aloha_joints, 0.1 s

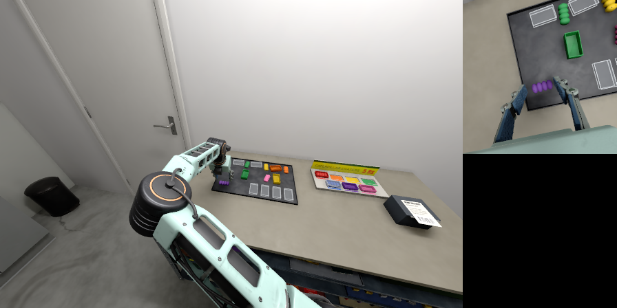R joints -74 67 -69 88 -112 -52 172, 590 305 60, 34 0 -94, 0 -100 0, 68. Torso joints 365. Base. Camera 6 151 666, 79 15 -60, 18 -98 0
[-1.283, 1.173, -1.213, 1.544, -1.949, -0.908, 3.002, 0.49, 0.365, 0.000, 0.000, 0.000]

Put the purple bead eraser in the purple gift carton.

[-1.278, 1.175, -1.205, 1.544, -1.944, -0.901, 2.993, 0.49, 0.365, 0.000, 0.000, 0.000]
